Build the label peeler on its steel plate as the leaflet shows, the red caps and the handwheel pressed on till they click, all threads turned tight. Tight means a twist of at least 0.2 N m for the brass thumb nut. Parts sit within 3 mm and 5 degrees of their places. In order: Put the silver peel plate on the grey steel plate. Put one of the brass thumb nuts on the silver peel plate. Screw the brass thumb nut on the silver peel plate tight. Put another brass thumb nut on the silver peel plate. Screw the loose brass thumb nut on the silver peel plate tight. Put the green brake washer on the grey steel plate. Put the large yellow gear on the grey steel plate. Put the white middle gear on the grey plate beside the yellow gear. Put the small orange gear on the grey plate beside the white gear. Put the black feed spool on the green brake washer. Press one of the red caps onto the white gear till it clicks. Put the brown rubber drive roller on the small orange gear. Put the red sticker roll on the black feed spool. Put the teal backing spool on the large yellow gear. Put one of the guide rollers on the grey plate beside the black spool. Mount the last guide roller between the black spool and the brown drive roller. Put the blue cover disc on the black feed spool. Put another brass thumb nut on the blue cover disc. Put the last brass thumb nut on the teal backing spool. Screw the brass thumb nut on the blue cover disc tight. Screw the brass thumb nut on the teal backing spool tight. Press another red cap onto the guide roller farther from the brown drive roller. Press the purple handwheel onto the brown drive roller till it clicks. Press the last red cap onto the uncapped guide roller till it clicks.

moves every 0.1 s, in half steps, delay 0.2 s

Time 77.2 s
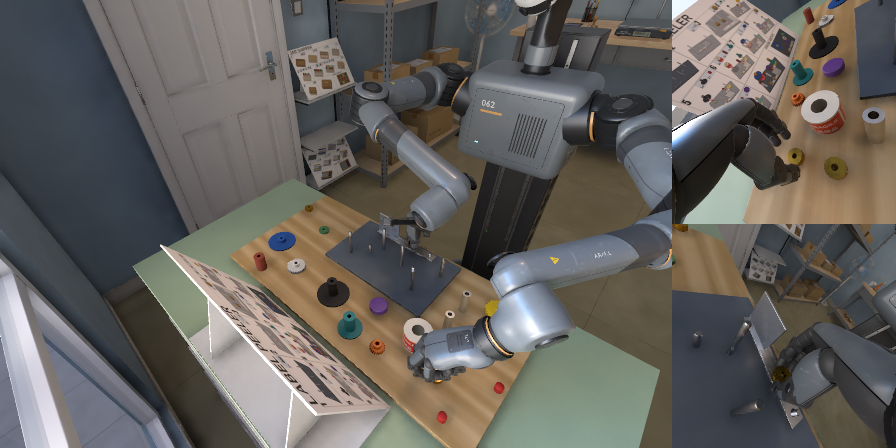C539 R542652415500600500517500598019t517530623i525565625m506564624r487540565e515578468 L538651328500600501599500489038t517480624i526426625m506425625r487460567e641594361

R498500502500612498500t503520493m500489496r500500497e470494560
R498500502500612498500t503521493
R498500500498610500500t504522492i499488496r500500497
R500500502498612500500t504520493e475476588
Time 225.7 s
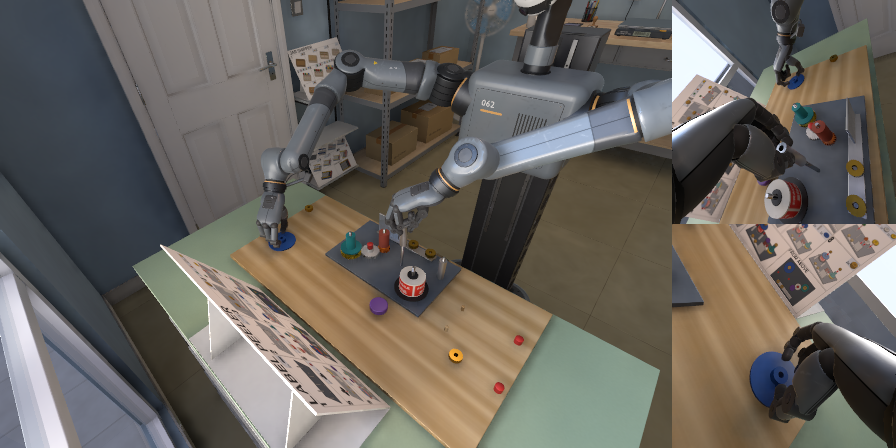C539 R449658431501600499472500404021t517521607i526572609m506544575r487540567e505570516 L532627400495600501599505489006t517463622i525439624m506440624r486457556e637545371

R500500502500502500500i499495500 L500506500
Ri499495500 L500512500
Rt500501500 L500520500
Rt500502500i499495500 L500526500
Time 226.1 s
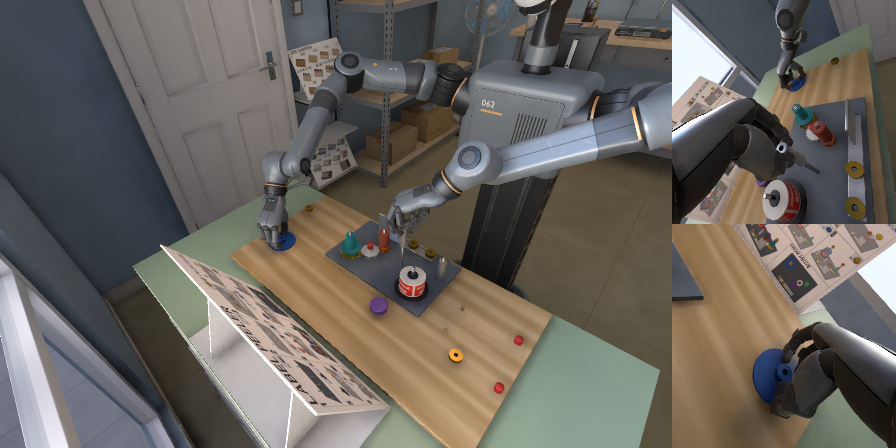C539 R449660431501600499470499405014t517525607i526567609m506544575r487540567e504571516 L532628401492600501599508489006t517463622i525439624m506440624r486457556e639547369

Rt500503500i500501500 L500534500t501478490i499515494e492522492
Rt500499500i500499500 L500542500
Rt501502499i500498499m500500499r500500499 L500550500
Rt501503499i500495498m500500497r500500497 L500552500
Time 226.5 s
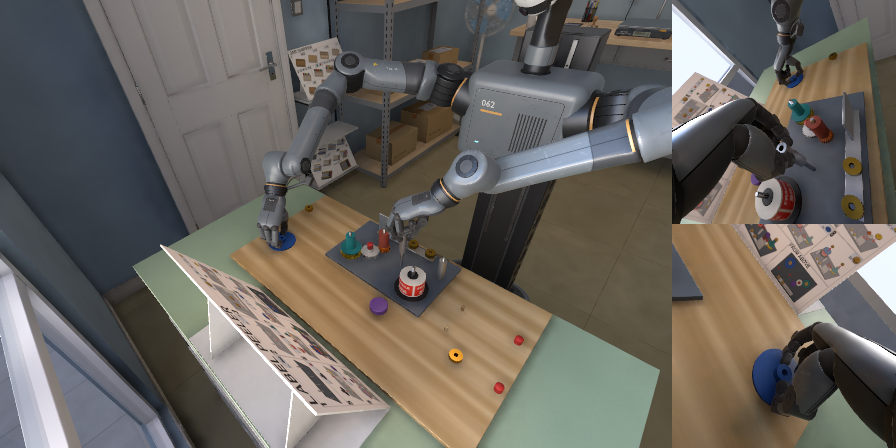C539 R449660431501600499470499405010t517527608i525563609m506544575r487540567e505571516 L532634401492600502599508489006t517463622i525439624m506440624r486457556e637551368

L502542500
Rt500504499i499495498m500500497r500500497 L502526500
R502500500t500504499m500500497r500500497 L500512500
Rm500500497r500500497
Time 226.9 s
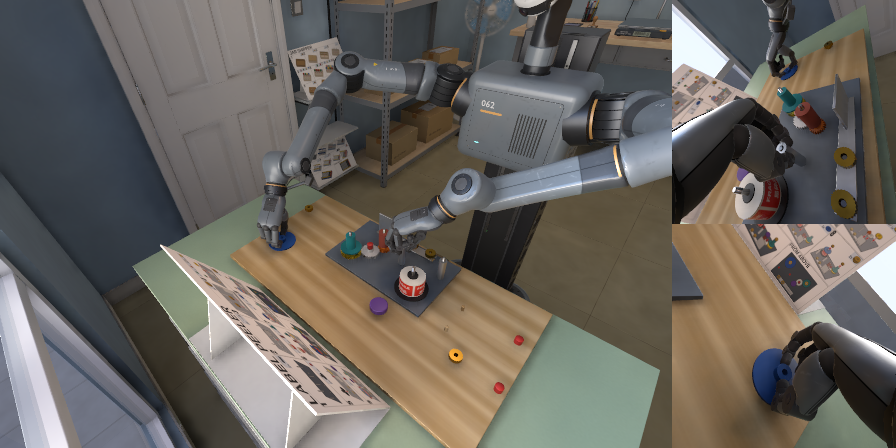C539 R449660431501600499470500405009t517527607i525562608m506544573r487540564e505571516 L533644400492600501599508489006t517463622i525440624m506440624r486457556e635560365

Rm500500497r500500497 Lt502476490m500515493
hold
Rm500500497r500501497
hold
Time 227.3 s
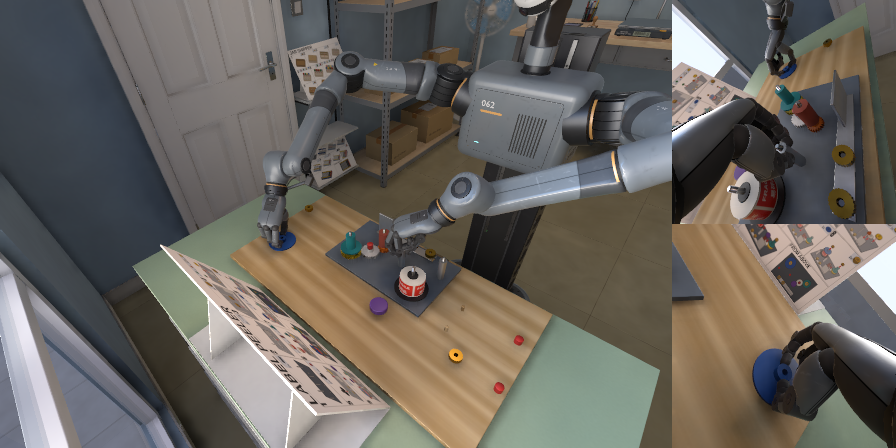C539 R449660431501600499470499405009t517528607i525562609m506544569r487540560e505571516 L532645400492600501599508489006t517463622i525440624m506441624r486457556e635561364

hold
R500502498m500500497r500501498 Lt502477490m500514493
hold
hold
R500488498 L500502500t501483493i499510496m500510495
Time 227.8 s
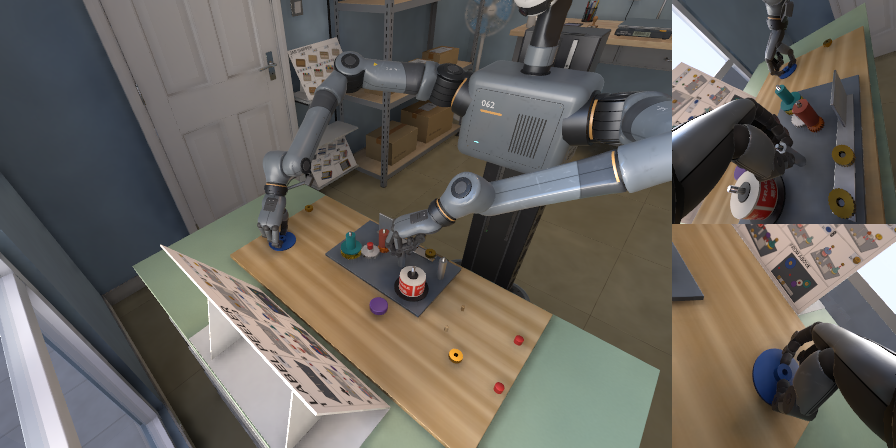C539 R449660431501600499470499405009t517528607i525562609m506544566r487541558e505571516 L533645401492600501599508489006t517463622i525440624m506441624r486457556e635561364

R500470498 L500502500500502500500t500494498i500504499m500504498
R500438500e507468512 Lt500501500i500499500m500499500
R506416498 Lt500501500
R523418487 Lt500501500i500498500m500498500
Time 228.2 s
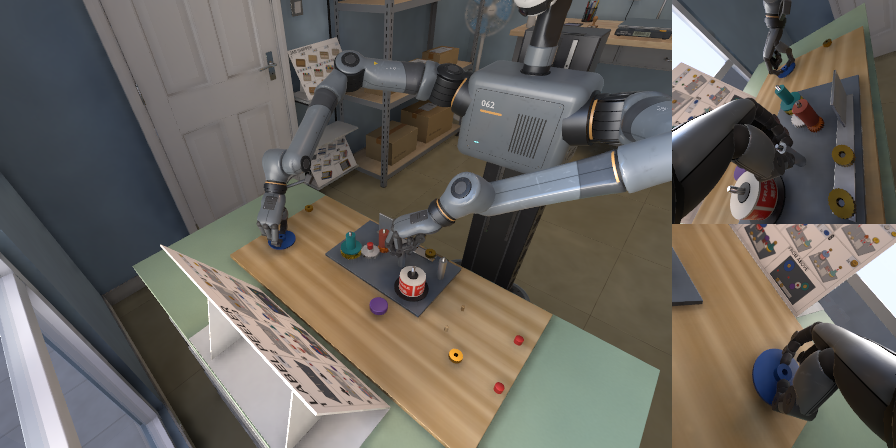C539 R449657431501600499470499405009t517528607i525562609m506544564r487542557e505570516 L532645401492600501599508488007t517464622i525440624m506441624r486457556e635561364

R543436475500498500500 L502496500t500502500i500498500m500498500
R566460460502494500500 L500472500500498500500t500504500i500496500m500496500
R583480449502494500500e508470492 L500444500i500496500m500496500e507448518
R591488447500494500500e507470484 L500418498i500498500
